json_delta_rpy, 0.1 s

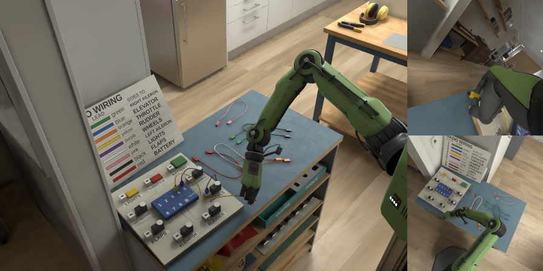R 436 -288 920, 26 13 -96, 35 91 22, 2, tips 17 34 106, 18 58 108, 6 44 64, -10 42 57. Base. Camera 740 488 1941, -15 -74 -66, -97 24 -4

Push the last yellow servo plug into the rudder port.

{"arm": {"position": {"x": 0.3, "y": 0.7, "z": -4.0}, "grip": 0.00}}
